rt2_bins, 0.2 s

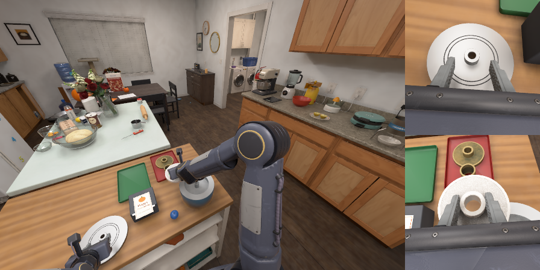R 562 -173 171, 76 1 -65, 0 -100 0, 40. L 448 208 65, 75 1 -66, 2 -100 0, 56. Base. Camera 51 -43 728, 73 -40 -56, -49 -87 0

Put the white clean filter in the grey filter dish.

0 103 101 138 127 129 116 253 128 128 128 128 128 128 124 128 128 128
